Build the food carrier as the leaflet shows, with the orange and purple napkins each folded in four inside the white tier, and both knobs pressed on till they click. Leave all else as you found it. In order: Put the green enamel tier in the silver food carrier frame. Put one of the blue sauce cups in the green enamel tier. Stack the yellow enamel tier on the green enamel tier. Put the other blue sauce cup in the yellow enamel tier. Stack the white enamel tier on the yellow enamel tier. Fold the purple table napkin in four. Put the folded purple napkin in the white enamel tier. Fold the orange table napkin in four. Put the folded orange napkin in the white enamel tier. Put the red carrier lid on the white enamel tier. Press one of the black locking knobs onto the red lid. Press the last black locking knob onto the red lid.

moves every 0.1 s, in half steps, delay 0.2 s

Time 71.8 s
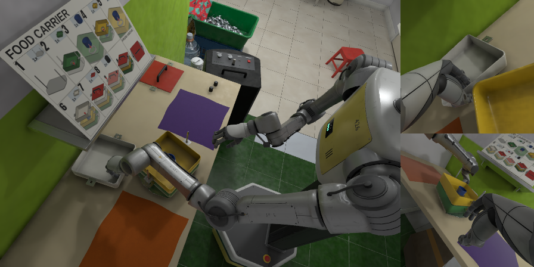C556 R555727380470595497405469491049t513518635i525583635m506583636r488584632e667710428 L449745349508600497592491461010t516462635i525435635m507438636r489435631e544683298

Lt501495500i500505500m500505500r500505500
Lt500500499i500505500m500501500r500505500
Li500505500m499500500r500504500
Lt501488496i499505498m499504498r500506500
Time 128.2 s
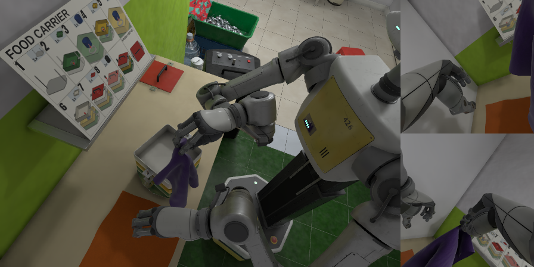C556 R506635323435571473434430473000t518545634i527556636m506563633r489554631e536676404 L490665281457590500590543501049t513482634i525416635m507417635r488416631e589685238

Rt502517493 B497493495
Rt502517493 B492482489
Rt502517493 L503496511 B486470481
Rt502517493 B481460474
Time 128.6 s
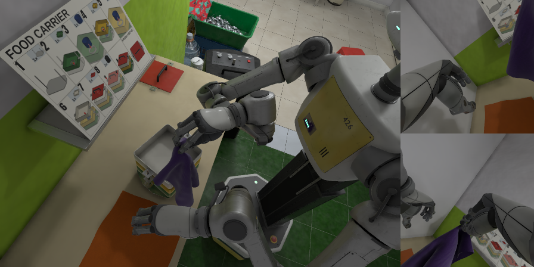C556 R506635327435571474434430473000t518545634i527556636m506563633r489554631e537676410 L490666286457590501590543500049t513482634i525416635m507417635r488416631e588685243

Rt502517493 B477453469
Rt502517493 B475448465
Rt502517493 B474445463
Rt502517493 B474445464
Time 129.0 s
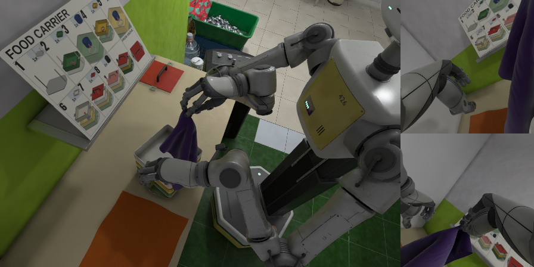C556 R511635364432571480432430480000t518545634i527556636m506563633r489554631e549676441 L491665324457590504590543491049t513482634i525416635m507417635r488416631e584685270

Rt502517493 B475448466
Rt502517493 B477454469
Rt502517493 B481462474
Rt502517493 B487472480
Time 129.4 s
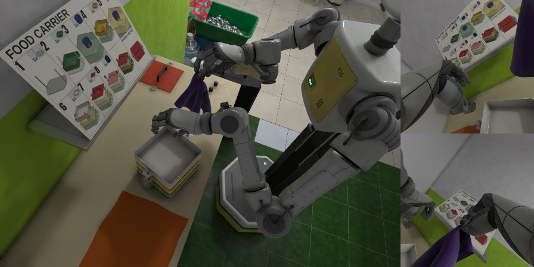C556 R521635406431571488430429488000t518545634i527556636m506563633r489554631e566676474 L497665368458590509588543481049t513482634i525416635m507417635r488416631e583685301

Rt502517493 B493483488
Rt502517493
Rt502517493
Rt502517493
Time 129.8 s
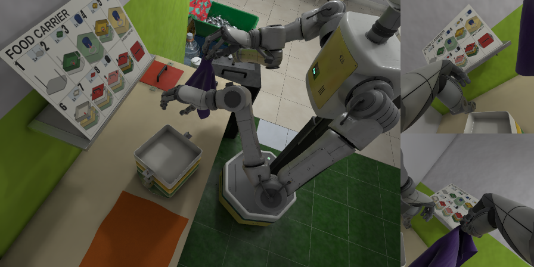C556 R524635416430571490430429490000t518545634i527556636m506563633r489554631e573676486 L499665380458590510587543478049t513482634i525416635m507417635r488416631e583685312

Rt502517493
Rt502517493
Rt502517493
Rt502517493
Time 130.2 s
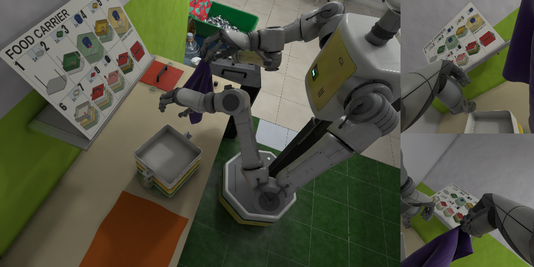C556 R524635414430571490430430490000t518545634i527556636m506563633r489554631e573676486 L498665378458590511587543478049t513482634i525416635m507417635r488416631e583685312

Rt502517493
Rt502517493
Rt502517493
Rt502517493
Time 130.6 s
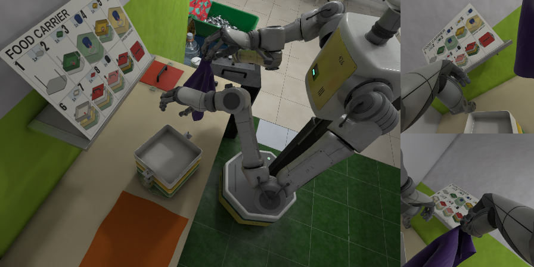C556 R524635414430571490430430490000t518545634i527556636m506563633r489554631e573676486 L498665378458590511587543478049t513482634i525416635m507417635r488416631e583685312

Rt502517493
R503500502t502517493
R507522495501500494500t502517493 L503500499
R514548487502500485500t502517493 L505500496500498500500
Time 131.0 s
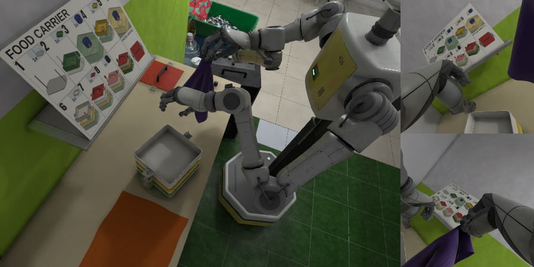C556 R524635414430571490430430490000t518545634i527556636m506563633r489554631e573676486 L498665378458590511587543478049t513482634i525416635m507417635r488416631e583685312

R519566483502500480500t502517493 L507500492
R521574480503500479500t502517494e525530489 L507502492499498497500
R521578480503500479500t502517494e525530489 L505502491499496497500
R521580480504502477500t502517493e527532485 L505502491
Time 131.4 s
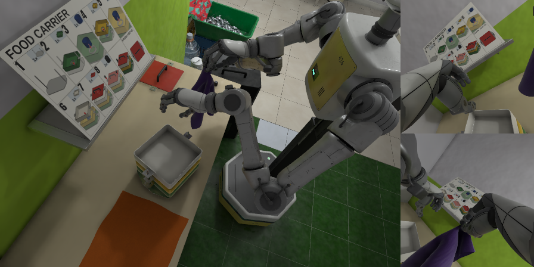C556 R528651410442581491420441489000t518545634i527556636m506563633r489554631e578682483 L499666376459591510588542480049t513482634i525416635m507417635r488416631e584685311

R520580481504502477500t502517493e529530486 L507502492498498499500
R521578484503500479500t502517493e532530493 L506502494499498497500
R515580497503500479500t502517493e535530507 L509504501499496497500
R511580513502500480500t502517493e537528524 L512508507498496496500
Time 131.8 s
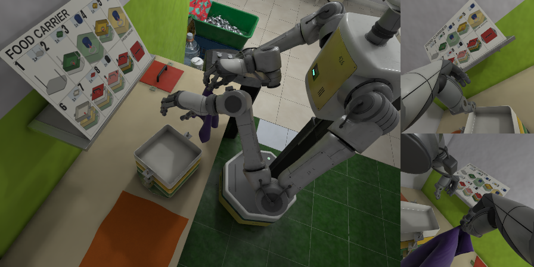C556 R532668406454589494412454488000t518545634i527556636m506563633r489554631e584689480 L500667374460591509589541481049t513482634i525416635m507417635r488416631e585686311

R503576534502500485500t502517493e540526544 L514512515498494496500
R497570549502500489500t502517494e541522558 L515514522499494495500
R494562559501500491500t502517494e543514566 L516514525499494495500
R492560562500500493500t502517493e543510569 L517516526499494495500
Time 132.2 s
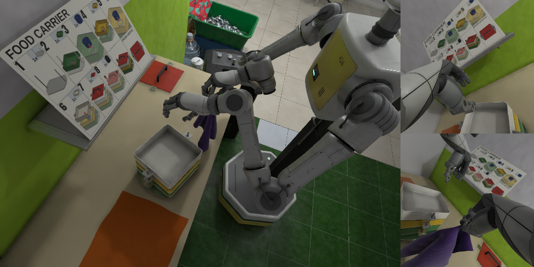C556 R533685412465594496407465487000t518545634i527556636m506563633r489554631e593695489 L502670377462592506591538484049t513482634i525416635m507417635r488416631e585687314

R491558564501500494500t502517493r500499500e544506567 L519516527499494495500
R491558564501500494500t502517493e544502564 L519516527499496495500
R489558563500500493500t502517493e541498561 L517518526500496493500
R489560563500500493500t502517493e541496558 L519524527500494493500
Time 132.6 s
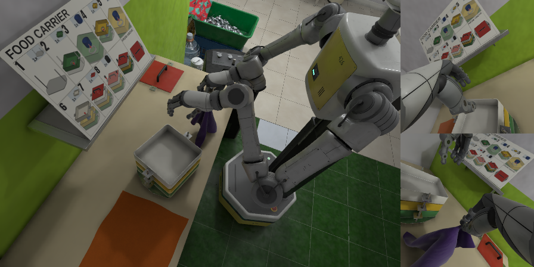C556 R531699426471596496405471487000t518545634i527556636m506563633r489554631e603697503 L506674382466594504593534488049t513482634i525416635m507417635r488416631e584689319

R489558563501500494500t502517493e536492553 L521526531500494493500
R491558564502500492500t502517493e531490550 L524532535500494493500
R491556564501500491500t502517493e529488546 L526540538499492490500
R491558564502500489500t502517493e526486543 L527544541499492490500
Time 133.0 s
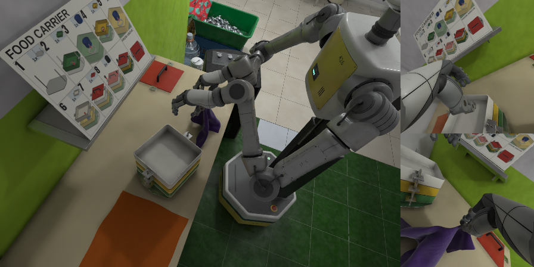C556 R528713440477597497404477487000t518545634i527556636m506563633r489553631e611695515 L510680389471596503595529492049t513482634i525416635m507417635r488416631e585693326

R489556563502500489500t502517493e520482537 L528546544501494491500
R489556563502502489500t502517493e517482535 L528548544499492490500
R488554565502502489500t502517493 L530554545500492488500
R488552565502500489500t502517494 L530560545500492488500
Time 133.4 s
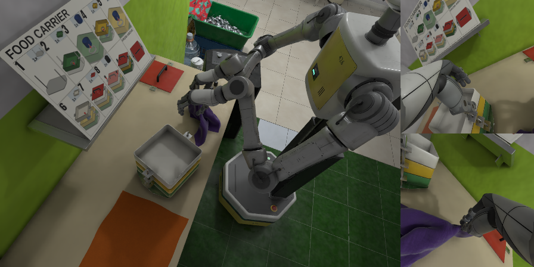C556 R526726454485599498402485487000t518545634i527556636m506563633r489553631e617692524 L516691398478598500598522498049t513482634i525416635m507417635r488416631e587697335

R489544563502500489500t502517494 L528564544500492488500
R489536559502500489500t502517493 L526568543501492487500
R491528552502500492500t502517493 L525568537501494487500e520516530
R493522544501500494500t502517493 L521562533502494489500e517512523
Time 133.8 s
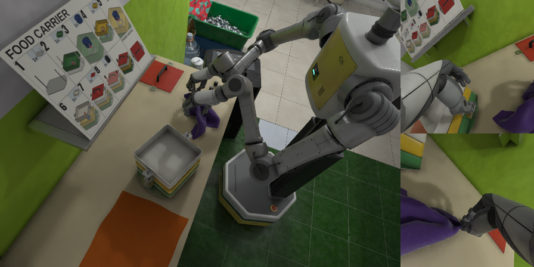C556 R523736469494600499401494487000t518546634i527557636m506563633r489553631e619688531 L522705408488599499599512504049t513482634i525416635m507416635r488416631e593702344

R494514534501500494500t502517493 L517546523502496492500
R497508521t502517493 L513528514501498494500
R499502509t502517493 L506514506
Rt502517493
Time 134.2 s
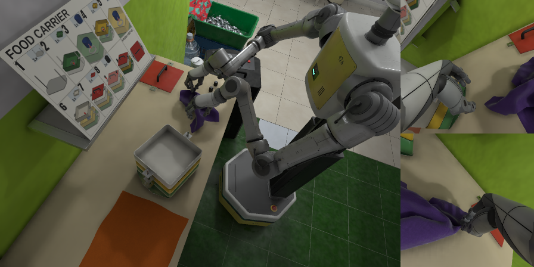C556 R522741477498600499401498487000t518546634i527556636m506563633r489553631e619685534 L526716414495600499600505508049t513482634i525416635m507416635r488416631e596704348

Rt502517493
Rt502517493
Rt502517493
Rt502517493
Rt502517493 L502498497
R502498497t502517493
Rt502517493
R502498497t502517493 L502498497
Rt502517493
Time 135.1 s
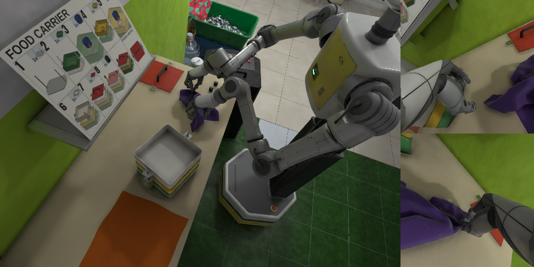C556 R522741477498600499401498487000t518546634i527556636m506563633r489553631e619685534 L526717414495600499600505508049t513482634i525416635m507416635r488416631e596704349

Rt502517493
Rt502517493 L503508499500504500500
Rt502517493 L502528504500514500500e499498478
Rt502517493 L501550505499524497500e495494460
Rt502517493 L500566507500530496500e497494457
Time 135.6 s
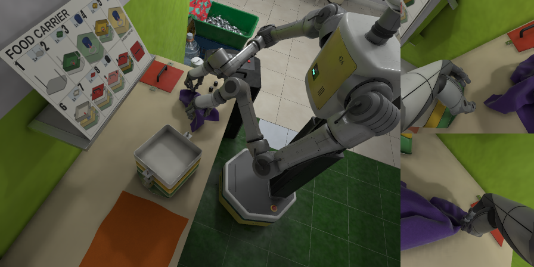C556 R522741477498600499401498487000t518546634i527556636m506563633r489553631e619685534 L526718415495600499600505505049t513482634i525416635m507416635r488416631e597704346

Rt502517493 L501570510500532496500e501496462
Rt502517493 L504562509502530497500e501496470
Rt502517493 L503548506502524497500
Rt502517493 L502532504501516498500
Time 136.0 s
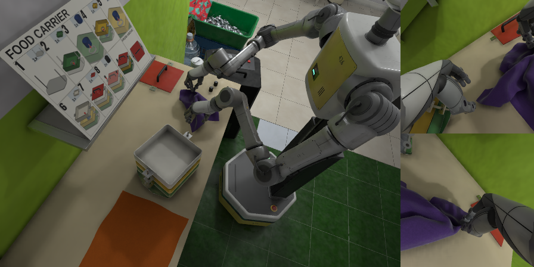C556 R522741477498600500401498487000t518546634i527556636m506563633r489553631e619685534 L526733417498600499598502483049t513482634i525416635m507416635r488416631e597703338

Rt502517493 L503518502503510499500
Rt502517493 L502506501
Rt502517493 L501500498
Rt502517493
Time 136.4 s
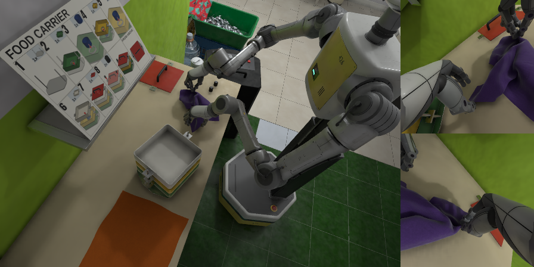C556 R522741477498600499401498487000t518546634i527556636m506563633r489553631e619685534 L527739418500600500596501472049t513482634i525416635m507416635r488416631e597703336

Rt502517493
Rt502517493 L501504498
Rt502517493 L501520498
Rt502517493 L501530498499500502500
Rt502517493 L503534499
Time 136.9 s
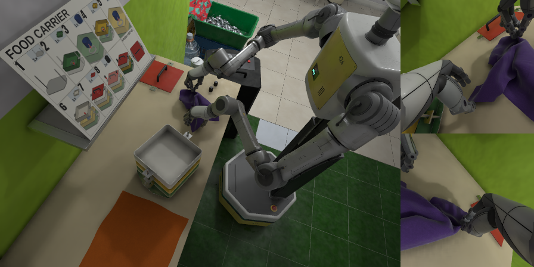C556 R522741477498600499401498487000t518546634i527556636m506563633r489553631e619685534 L526740419499600501596501472049t513482634i525416635m507416635r488416631e598703336

Rt502517493 L503532499
Rt502517493 L501524498500502500500
Rt502517493 L501514498
Rt502517493 L501506498
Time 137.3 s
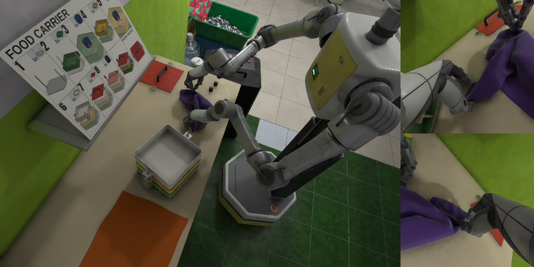C556 R522741477498600499401498487000t518546634i527556636m506563633r489553631e619685534 L526748419499600500596501472049t513482634i525416635m507416635r488416631e599705337

Rt502517493
Rt502517493
Rt502517493 Lt500499501
Rt502517493
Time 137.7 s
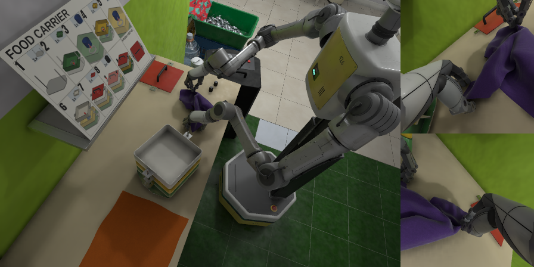C556 R522741477498600499401498487000t518546634i527556636m506563633r489553631e619685534 L526749419499600500596501471049t513482634i525417635m507417635r488416631e599704337

Rt502517493
Rt502517493 Lt500497500i500503500m500503500r500503500
Rt502517493 L504506498t501495500i500505500m500505500r500505500
Rt502517493 Li500505500
Rt502517493 Lt501495500i500505500m500505500r500505500
Rt502517493 L501506498t501495500i500505500m500505500r500504500
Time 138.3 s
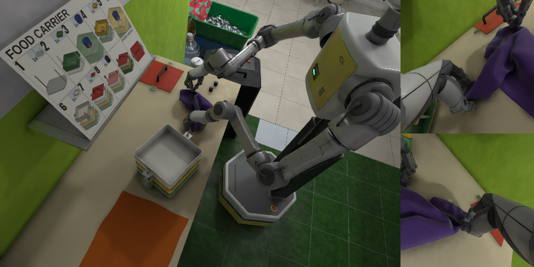C556 R522741477498600499401498487000t518546634i527556636m506563633r489553631e619685534 L526749418500600500596500471044t513481634i525421635m507421635r488421631e599704337

Rt502517493 Lt501494500i500505500m500505500r500504500
Rt502517493 Li500505500m500505500r500504500
Rt502517493 Lt501493500i500505500m500505500r500504500
Rt502517493 Lt501492500i500505500m500505500r500504500
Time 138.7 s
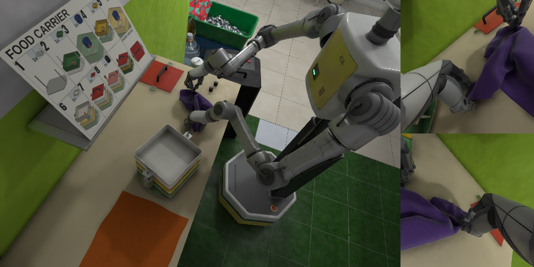C556 R522741477498600499401498487000t518546634i527556636m506563633r489553631e619685534 L526749418500600500596500471038t513481635i525427635m507427635r488426631e599704337

Rt502517493 Lt501491499i500505500m500505500r500504500
Rt502517493 Lt502491499i500505500m500505500r500504500
Rt502517493 Lt502490499i500506500m500505500r500504500
Rt502517493 Li500506500m500505500r500504500
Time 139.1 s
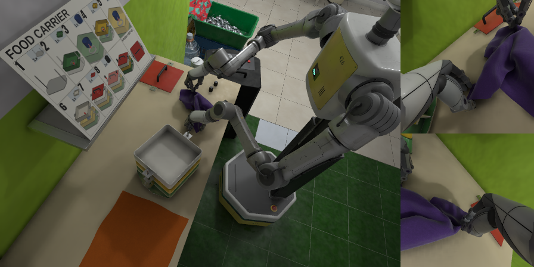C556 R522741477498600499401498487000t518546634i527556636m506563633r489553631e619685534 L526749419500600500596500471027t514477635i525433636m507434635r489431631e599704337

Rt502517493 Lt501493500i500506500m500505500r500504500
Rt502517493 Lt501493500i500506500m500505500r500504500
Rt502517493 Lt501492500i500506500m500505500r500504500
Rt502517493 Lt501491500i500507500m500505500r500504500
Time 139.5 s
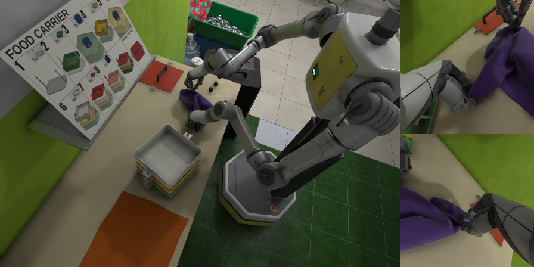C556 R522740477498600499401498487000t518546634i527556636m506563633r489553631e619685534 L526748419500600500596500471018t515473635i525440636m507439635r489436631e599704337

Rt502517493 Lt502490499i500507499m500505500r500504500
Rt502517493 Lt502489499i500506499m500506500r500504500
Rt502517493 Lt502488499m500505500r500505500
Rt502517493 Lr500505500
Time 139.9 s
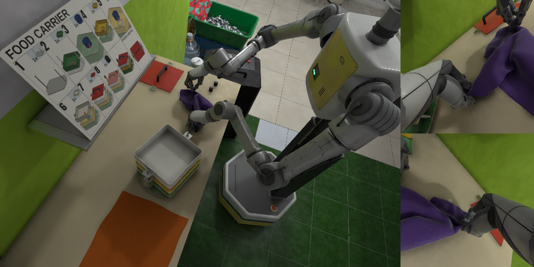C556 R522741477498600499401498487000t518546634i527556636m506563633r489553631e619685534 L527748419500600500596500471006t515469635i525447635m507446636r489441631e599704337

Rt502517493 Lt502489499r500505500
Rt502517493 Lt502489499r500505500
Rt502517493 Lt502489499
Rt502517493 Lt502488499
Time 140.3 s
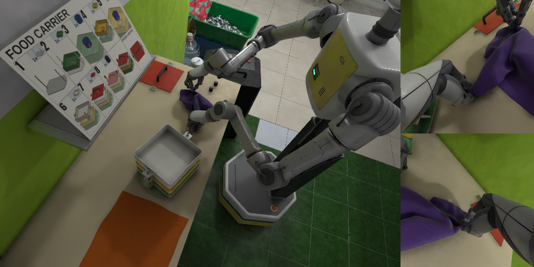C556 R522740477498600499401498487000t518546634i527556636m506563633r489553631e619685534 L527748419500600500596500471000t516464636i526448635m507448636r489447631e599704337

Rt502517493 Lt502487498
Rt502517493 Lt502486496i498502499m499503498
Rt502517493 Lt503479493i497507497m499505497
Rt502517493 Lt503473490i497511495m499507496
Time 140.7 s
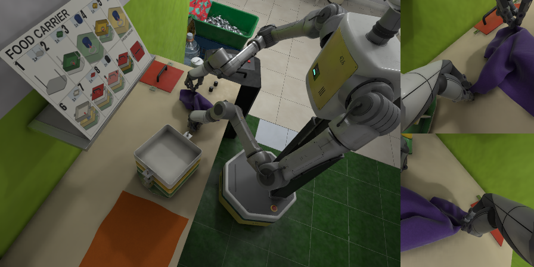C556 R522740477498600500401498487000t518546634i527556636m506563633r489553631e619685534 L527748419500600500596500471000t516462637i526447635m507447636r489449631e599704337

Rt502517493 Lt503474491i497511496
Rt502517493 Lt503474491
Rt502517493 Lt503475491
Rt502517493 L501500498t503475491
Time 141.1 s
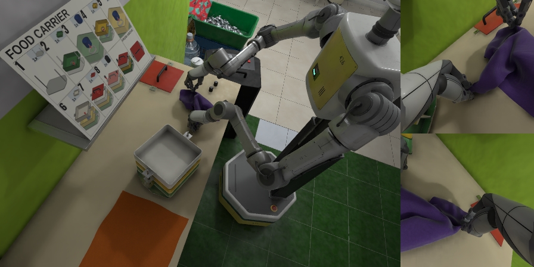C556 R522740477498600499401498487000t518546634i527556636m506563633r489553631e619685534 L527748419500600500596500471000t517460636i524447635m506448635r489449631e599704337

Rt502517493 L502480497t503475491
Rt502517493 L501464498t503475491e487492495
Rt502517493 L501460498t503476491
Rt502517493 L504470498t503476491
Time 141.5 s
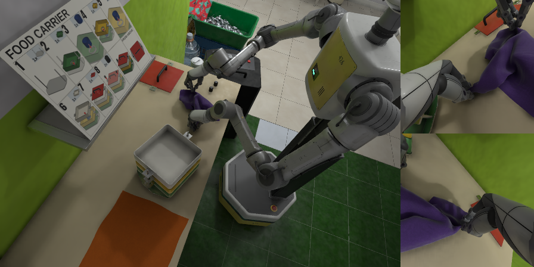C556 R522741477498600499401498487000t518546634i527556636m506563633r489553631e619685534 L526745419499600500596501471000t517459636i524447635m506448635r489449631e598704337

Rt502517493 L504486498t503476491
Rt502517493 Lt503476491
Rt502517493 Lt503476491
Rt502517493 Lt503476491
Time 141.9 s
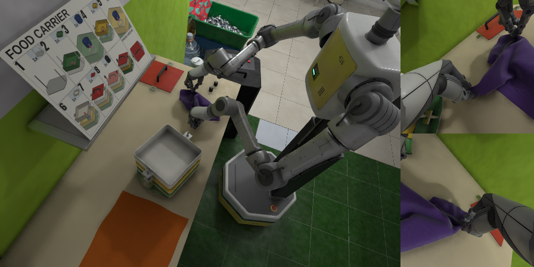C556 R522741477498600499401498487000t518546634i527556636m506563633r489553631e619685534 L526741419499600500596501471000t517459636i524447635m506448635r489449631e597703336

Rt501515494i496487495r500501500 Lt503476491
Rt500505497i497496498m500502501r500507501 Lt503476491
Rt498492500i498507500m500504502r500509500 Lt503476491
Rt498487501i499514501m500505502r500514500 Lt503476491
Rt498486501i499513499 Lt503476491
Rt499492501i499507499 Lt503476491
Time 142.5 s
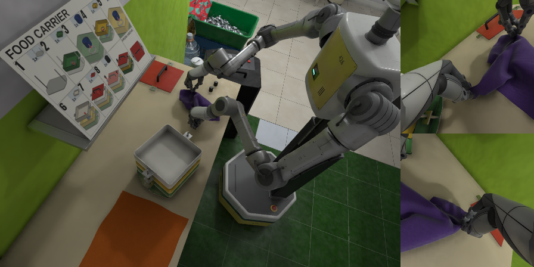C556 R522741477498600499401498487004t517543633i525560636m506566635r489560631e619685534 L526741419499600500596501471000t517459636i524447635m506448635r489449631e597703336

Ri499500499 Lt503476491
Lt503476491
R502488497t500499500i500501500m500502500r500502500 L499496497500502500500t503476491
R502466497t499495500i500505500m500506500r500506500 L498496496502508501500t503476491
